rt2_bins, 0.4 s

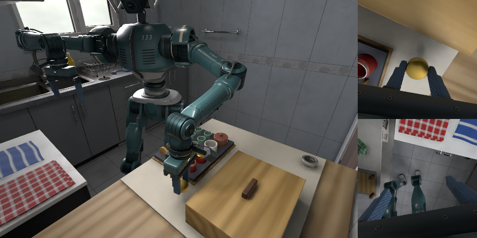R 368 -200 245, 0 0 -100, -1 -100 0, 110. L 545 325 69, 1 0 -100, 96 -27 1, 43. Base. Camera 954 444 534, -84 -25 -48, -27 96 -3

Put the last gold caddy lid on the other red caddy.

0 128 128 128 128 128 128 0 57 129 148 127 128 99 170 128 128 128
